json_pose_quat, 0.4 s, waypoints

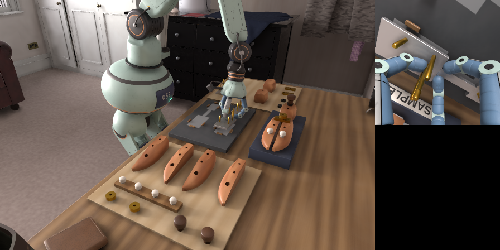R 395 -65 38, 0 -19 -98, 0 98 -19, 23, tips 0 -25 132, 14 10 133, -13 9 133. Base. Camera 698 -959 538, -42 76 -49, 88 48 0
{"arm": {"position": [0.395, -0.065, 0.038], "rotation": [0.002, 0.002, 0.996, -0.093], "gripper": 0.023, "thumb": [0.000, -0.025, 0.132], "index": [0.014, 0.010, 0.133], "middle": [-0.013, 0.009, 0.133]}, "base": [0.000, 0.000, 0.000]}

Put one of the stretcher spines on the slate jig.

{"arm": {"position": [0.396, -0.067, 0.033], "rotation": [0.003, -0.007, 0.998, -0.061], "gripper": 0.008, "thumb": [0.000, -0.019, 0.129], "index": [0.004, 0.003, 0.125], "middle": [-0.003, 0.003, 0.125]}}
